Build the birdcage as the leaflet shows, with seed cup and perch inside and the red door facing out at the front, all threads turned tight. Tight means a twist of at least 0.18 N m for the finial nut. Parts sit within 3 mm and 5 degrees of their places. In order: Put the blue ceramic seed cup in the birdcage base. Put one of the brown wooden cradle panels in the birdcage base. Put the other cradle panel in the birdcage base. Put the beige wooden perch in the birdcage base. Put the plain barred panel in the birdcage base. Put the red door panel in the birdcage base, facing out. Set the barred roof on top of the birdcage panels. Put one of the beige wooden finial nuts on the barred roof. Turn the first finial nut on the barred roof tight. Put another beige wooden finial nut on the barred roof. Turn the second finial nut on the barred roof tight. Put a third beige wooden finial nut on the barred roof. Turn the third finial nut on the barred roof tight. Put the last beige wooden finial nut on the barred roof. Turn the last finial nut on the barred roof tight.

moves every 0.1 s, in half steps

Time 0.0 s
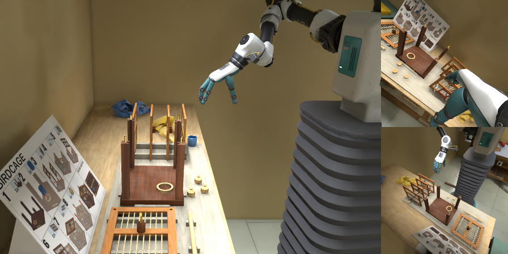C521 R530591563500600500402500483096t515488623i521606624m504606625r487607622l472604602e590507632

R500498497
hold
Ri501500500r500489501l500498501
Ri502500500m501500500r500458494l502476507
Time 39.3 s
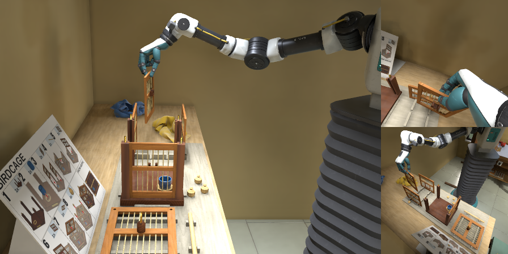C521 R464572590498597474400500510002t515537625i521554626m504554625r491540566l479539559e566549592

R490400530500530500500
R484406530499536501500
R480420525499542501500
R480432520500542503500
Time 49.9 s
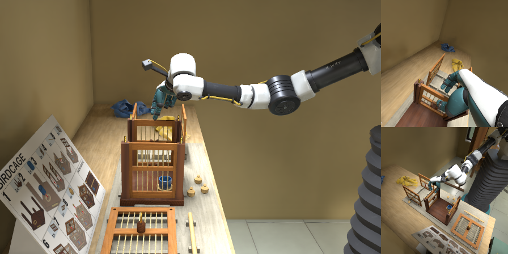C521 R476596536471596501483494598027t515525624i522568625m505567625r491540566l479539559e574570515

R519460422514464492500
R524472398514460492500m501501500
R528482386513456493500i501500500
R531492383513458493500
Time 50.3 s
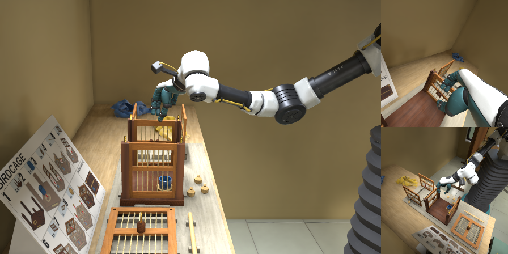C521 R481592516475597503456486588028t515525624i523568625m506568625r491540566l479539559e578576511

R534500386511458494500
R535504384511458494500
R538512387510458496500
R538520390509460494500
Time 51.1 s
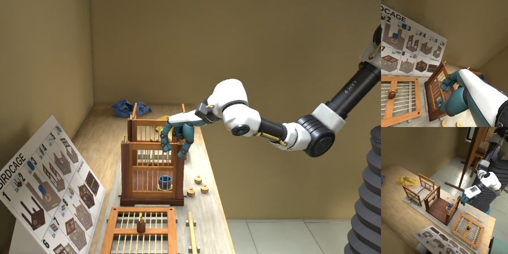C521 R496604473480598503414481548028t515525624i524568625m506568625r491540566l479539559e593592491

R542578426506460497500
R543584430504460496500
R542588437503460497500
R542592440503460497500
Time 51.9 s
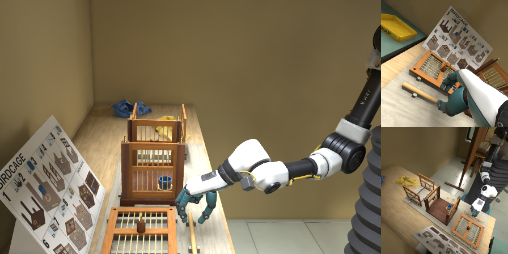C521 R510640451482598499402482496028t515525624i524568625m506568625r491540566l479539559e615602486

R510530490500486500500
R506510497
hold
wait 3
R499496499
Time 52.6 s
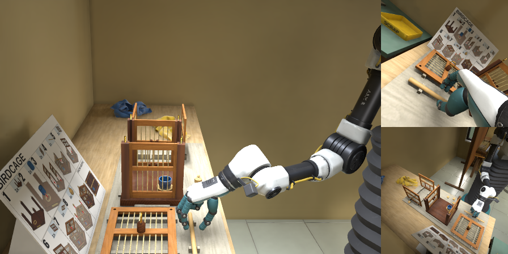C521 R511643450483598498402483492028t515525624i524568625m506568625r491540566l479539559e616603487

hold
R499496499
hold
hold
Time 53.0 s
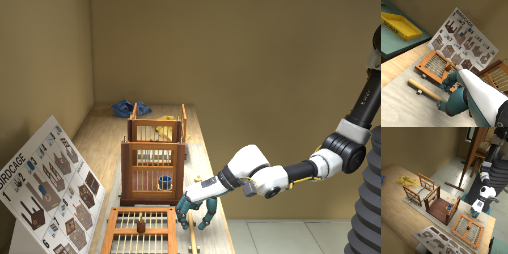C521 R511643450483598498402483492028t515525624i524568625m506568625r491540566l479539559e616602487

hold
R501510496
R501522493
R501528493500498500500
R503524497
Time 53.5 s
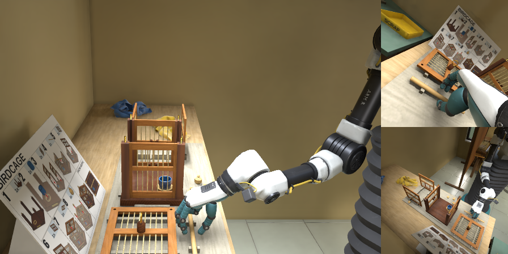C521 R511647449483598498402483492028t515525624i524568625m506568625r491540566l479539559e615602486

R503514500
hold
hold
Rt500506500i500494500m500494500
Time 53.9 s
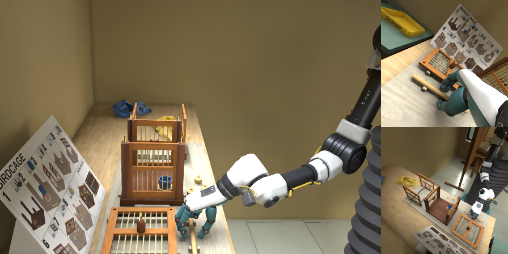C521 R511649449483598498402483491027t515526624i524568625m506568625r491540566l479539559e616602486

Rt500502500i500499500m500499500
Rt500508498i499496499m500497499r500500499l500500499
Rt500504500i500495500m500495500r499500500l500500501
Ri500496500m500496500l500500501
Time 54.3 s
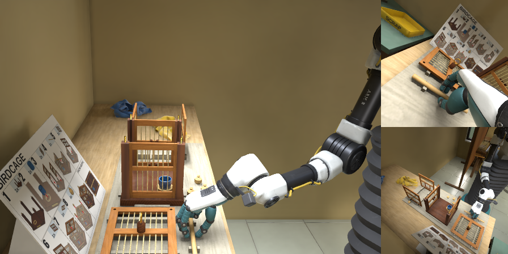C521 R511649449483598498402483491015t515532624i524562625m506562625r490540566l479539559e616602486

Rt500501501i500496500m500496500
Rt500503500i500496500m500496500
Rt500503499i500498500m500498500l500500499
Rt501510497i499495498m500496498r500501498l501500498
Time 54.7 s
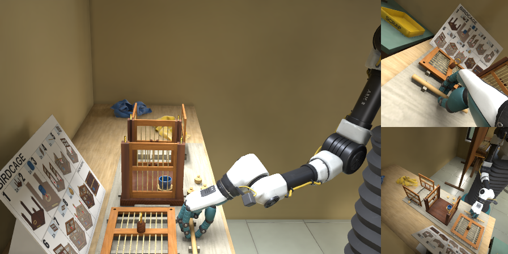C521 R511649449483598498402483491010t515534624i524559625m506559625r490540566l478539559e616602486

Rt501516494i499493497m500493496r500500497l501500497
R501494499
R501484499i499493498r500500497l501500497
R501472499r500500497
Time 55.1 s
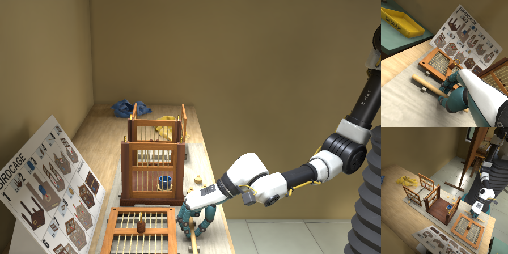C521 R511648449483598498402483491007t515536623i524558625m507558624r490540562l479539556e616602486

R501466499l501500498
R503470500r500501497l500500498
R501480499
Rr500501497l500500498
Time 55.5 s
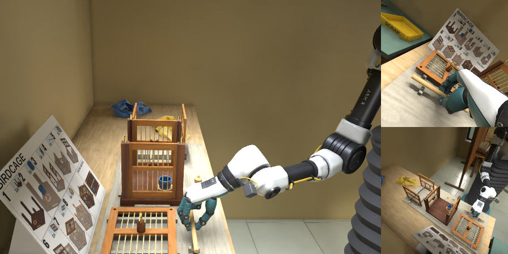C521 R511643449483598498402483491007t515536623i524558625m507558624r490541559l479539554e615602486

R501496499
hold
Rr500501498l500501499
R499484501
R489462506
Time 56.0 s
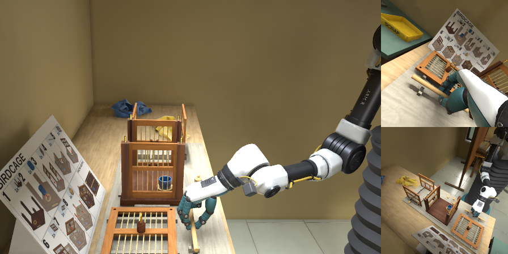C521 R510641449483598498402483491007t515536623i524558625m507558624r490542556l478540552e615602486

R477434511r500502499l500501499
R470410515500498500500
R467396518500496500500
R467392521
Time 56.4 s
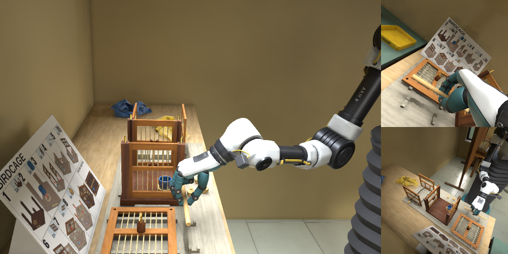C521 R504624453483598498402482490007t515536623i524558625m507558624r490543556l478541551e608600489

R467394524500496500500
R466394528
R467400535501498499500
R466404545
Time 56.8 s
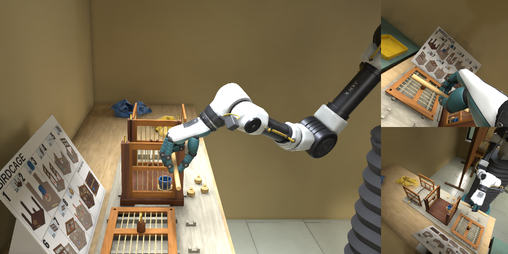C521 R496604459483599498402483488007t515536623i524558625m507558624r490543556l478541551e596594494

R467416558
R468432570
R469452583
R469468594499500501500t502513495
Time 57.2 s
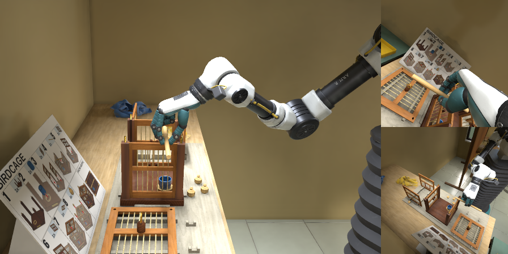C521 R489593474483599498402483488007t515536623i524558625m507558624r490543556l478541551e587586507

R469482603499502501500
R470494604499504501500
R470500604500504500500
R472506603500504500500
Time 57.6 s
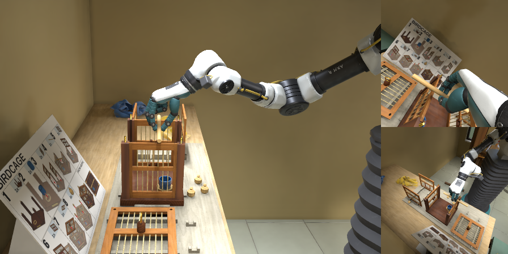C521 R482592495483599498402483490007t516536623i524558625m507558624r490543556l478541551e585575528

R476510599500504500500
R479516590499504501500
R484522572499504501500
R491528545
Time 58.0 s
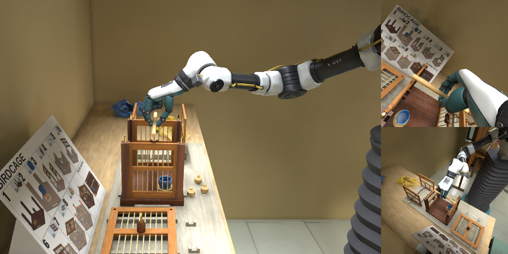C521 R478597512483598497402483493007t516536623i524558625m507558624r490543556l478541551e586565540

R497524520
hold
R503500500
hold
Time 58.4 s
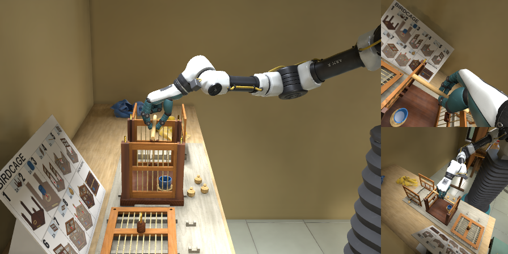C521 R478599514483598497402483493007t516536623i524558625m507558624r490543556l478541551e587565541

hold
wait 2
R503496497
R504496496
hold
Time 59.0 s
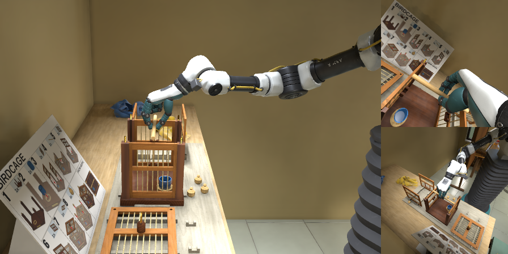C521 R478599514483598497402483493007t516536623i524558625m507558624r490543556l478541551e587565541

hold
Rt502513496i498492497
hold
hold
R501496501
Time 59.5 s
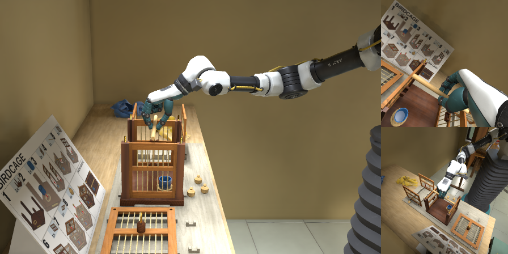C521 R478599514483598497402483493007t516536623i523558625m507558624r490543556l478541551e587565541

R501498501497498500500
R501504501
R503510500
R501514499
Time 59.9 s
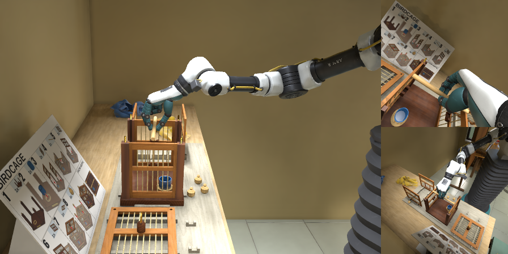C521 R478601514483598496402483492007t516536624i523558625m507558624r490543556l478541551e587565541

R503512497
hold
hold
R503496500
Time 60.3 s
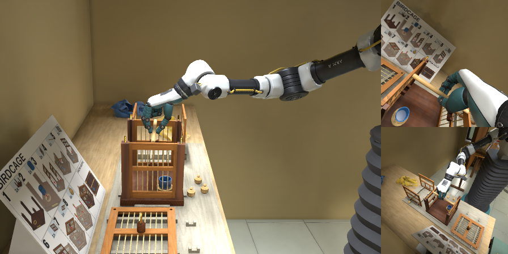C521 R478603514483598496402483492007t516536624i523558625m507558624r490543556l478541551e588566541

hold
hold
R501518499
R501540499
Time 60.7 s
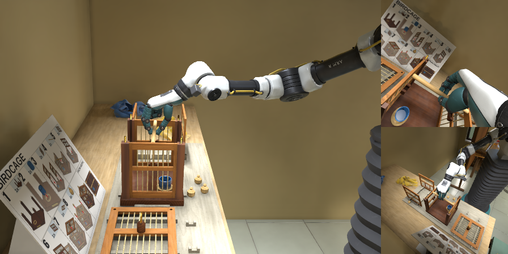C521 R478605514483598496402483492007t516536624i523558625m507558624r490543556l478541551e588567540

R503556497500498500500
R501554499
R501546499
R501534499
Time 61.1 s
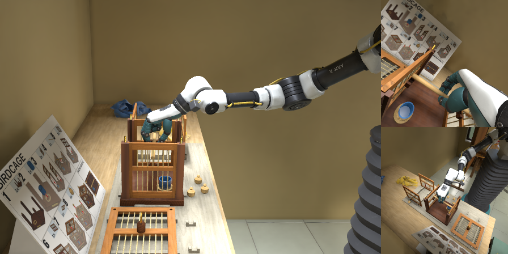C521 R478616514483598496402483491007t516536624i523558625m507558624r490543556l478541551e589573535

R504518499
hold
hold
Rt501513496i499492497m499494498
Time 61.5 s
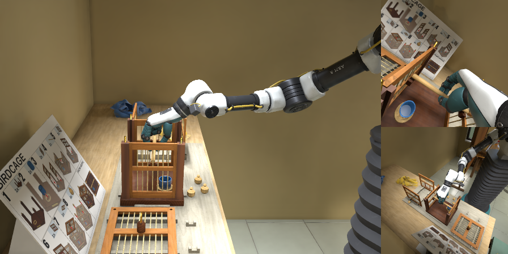C521 R478618514483598496402483491007t516536624i523558625m507558624r490543556l478541551e589574534

hold
R501500499
R501510499503500500500
R503516497
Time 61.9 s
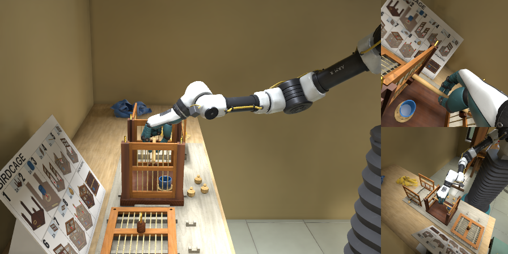C521 R478620514483599497402483491007t515536624i523558625m506558624r490543556l478541551e589575533

R503514497
R501506499
hold
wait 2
Rt500507498i500496499m500497499
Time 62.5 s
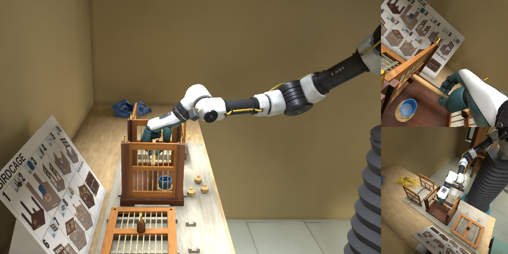C521 R478622514483598497402483491007t515535624i523558625m506558624r490543556l478541551e589576532

R503496500500498500500t501500500i500499500m500499500
Rt500498500i500502500m500502500
R504494499500498500500t500496500i500504500m500504500
R503476497t500493500i500508500m500508500r500499502l500499501
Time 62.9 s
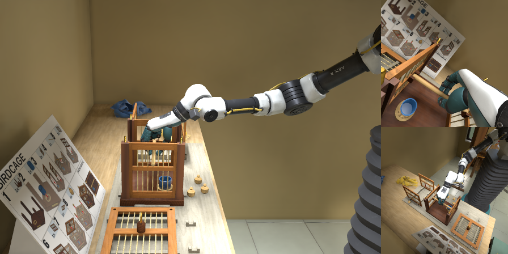C521 R478621514483599497402483490014t515532624i524561625m506561625r490543556l478541551e589576532

R503454494i500507500m500507500r500496504l501497503
R503436483500498500500t500496500r500499505l501498505
R507430470500494497500r500499503
R509426452499490496500r499501505
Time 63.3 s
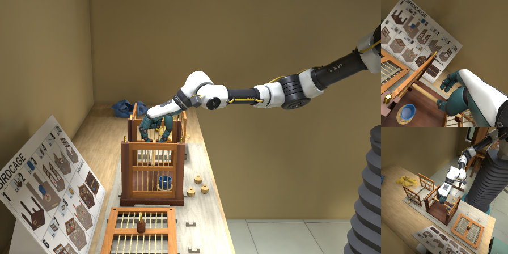C521 R478609510484599496402484487025t516527624i524567625m506567625r490541561l479539556e588572536

R511426439499486496500l500500502
R511430431499486496500
R509436429499486496500r500500502l500500502
R506454441499490496500
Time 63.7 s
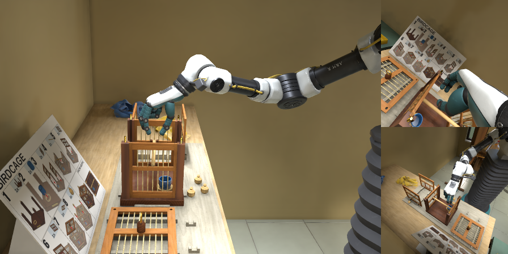C521 R480596497487599494403486478025t516527624i524567625m506567625r490541565l478539558e584571532

R506468458500492497500l501500502
R503482477r500499501
R503490492
hold
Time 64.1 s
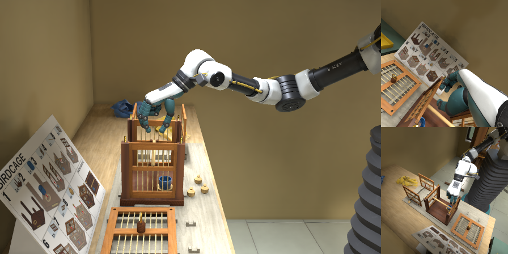C521 R480594493488599494404487476025t515527624i524567625m506567625r490540566l479539559e582571528

hold
hold
hold
B500496497
B501490492
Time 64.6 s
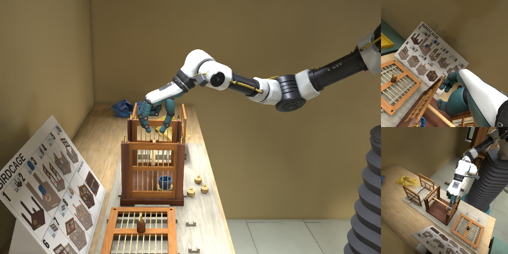C521 R480594493488599494404487476025t515527624i524567625m506567625r490540566l479539559e582571529

B502482487
B502474481
B502467476
B502462472
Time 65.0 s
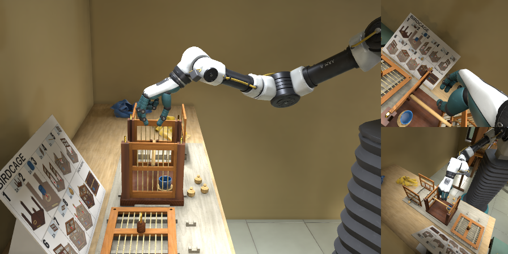C521 R476594511488599494403487481025t515527624i524567625m506567625r490540566l479539559e580571541

B503457469
B503453465
B503451463
B502449462
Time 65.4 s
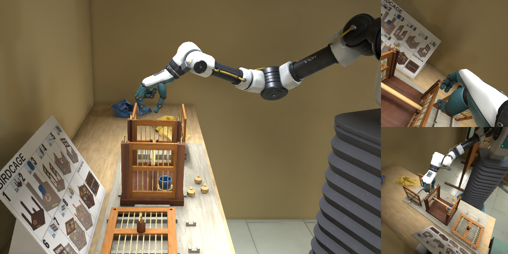C521 R471594545488599496401487491025t515527624i524567625m506567625r490540566l479539559e577571564

B503449462
B503449463
B503452465
B502456467
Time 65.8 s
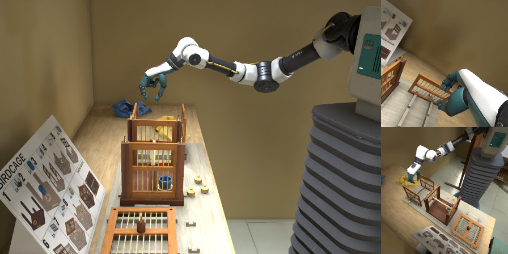C521 R468594582487599497401487501025t515527624i524567625m506567625r490540566l479539560e576571590

B502460470
B502466475
B502472480
B502479484
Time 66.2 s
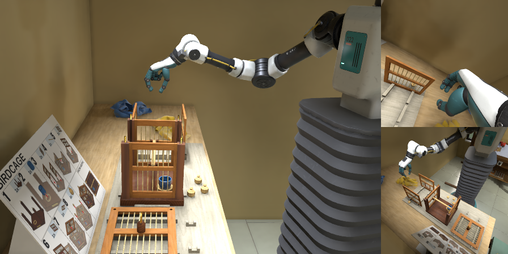C521 R470594609487599498401487509025t515527624i524567625m506567625r490540566l479539560e578572608

B501487490
hold
hold
hold
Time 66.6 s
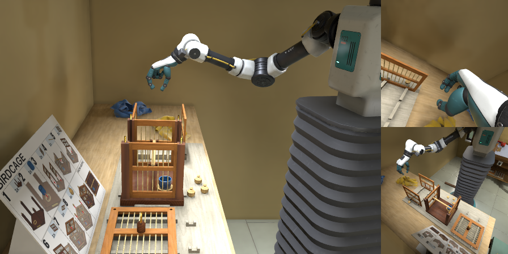C521 R470594615487599498401487511025t515527624i524567625m506567625r490540566l479539560e578572612

hold
hold
hold
hold
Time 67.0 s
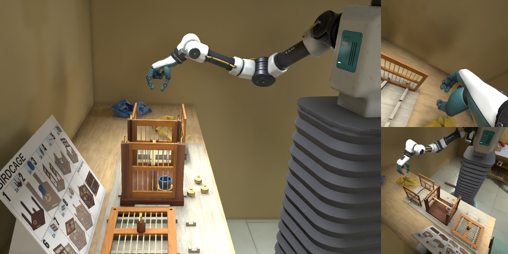C521 R470594614487599498401487511025t515527624i524567625m506567625r490540566l479539560e578571612

hold
hold
hold
hold
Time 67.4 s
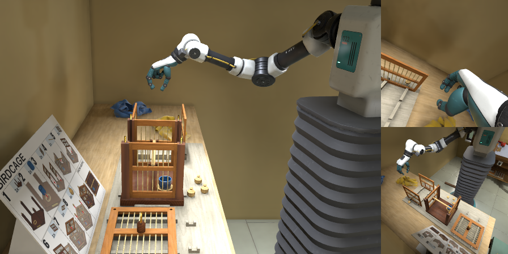C521 R470594614487599498401487511025t515527624i524567625m506567625r490540566l479539559e578571612

R489502480500498500500
R476506459499494499500
R461510432499490499500
R453512417500488497500
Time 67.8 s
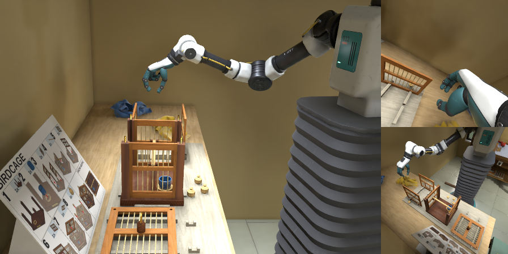C521 R466595608488599497401488507025t515527624i524567625m506567625r490540566l479539559e573575604

R450512406500488494500
R453510406503486492500
R457512408504486490500
R463514413506488489500
